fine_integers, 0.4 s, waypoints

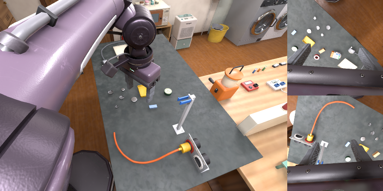R 358 -331 417, 2 -1 -100, 12 99 -1, 72. L 477 82 492, 0 0 -100, 0 100 0, 110. Base. Camera 112 -508 771, 53 34 -78, 57 -82 3
35754,-33108,41696,1910,31183,-99,7194,47662,8166,49211,-3,-31401,-27,11000,0,0,0

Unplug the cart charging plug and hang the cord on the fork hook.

38048,-41240,29968,5108,30312,-343,7200,47681,8194,49193,2,-31407,-13,11000,2,0,-1
